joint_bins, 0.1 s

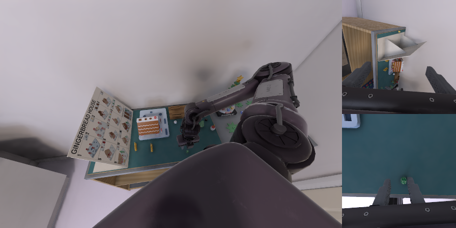R joints 80 76 -121 130 -58 -27 -19, 265 -277 69, 1 0 -100, -41 -91 0, 33. L joints 105 146 -87 122 -72 47 138, 262 439 365, 66 -56 -50, 45 -23 86, 110. Torso joints 861. Base. Head -38 52. Camera 111 -46 715, 48 -38 -79, -61 -79 0

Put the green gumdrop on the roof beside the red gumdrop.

125 129 126 128 132 125 129 75 128 128 128 128 128 128 128 255 128 128 128 128 128 128
